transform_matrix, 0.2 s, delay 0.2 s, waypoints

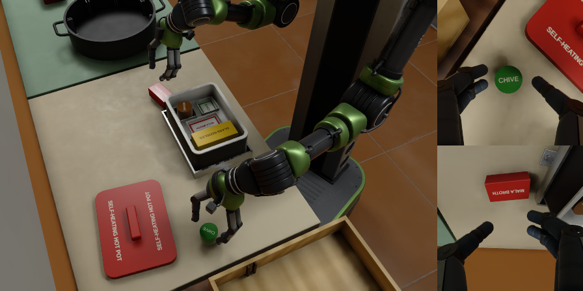R 412 -331 121, 42 -5 -91, 12 99 0, 46, tips 0 -32 145, 12 31 147, -12 31 147. L 657 96 55, 43 -5 -90, 10 -99 10, 61, tips 0 40 146, 12 -39 147, -12 -39 147. Base. Camera 983 417 947, -46 -41 -79, -67 74 0
right matrix: -0.901 0.119 0.417 0.412 0.108 0.993 -0.050 -0.331 -0.420 0.000 -0.908 0.121; gripper: 0.046; thumb: 0.000 -0.032 0.145; index: 0.012 0.031 0.147; middle: -0.012 0.031 0.147
left matrix: 0.897 0.096 0.432 0.657 0.128 -0.991 -0.046 0.096 0.424 0.096 -0.901 0.055; gripper: 0.061; thumb: 0.000 0.040 0.146; index: 0.012 -0.039 0.147; middle: -0.012 -0.039 0.147
base: 0.000 0.000 0.000

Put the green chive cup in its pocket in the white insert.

right gripper: 0.047; index: 0.012 0.032 0.147
left matrix: 0.898 0.106 0.426 0.656 0.135 -0.990 -0.039 0.096 0.418 0.092 -0.904 0.033; gripper: 0.062
base: 0.000 0.001 0.000
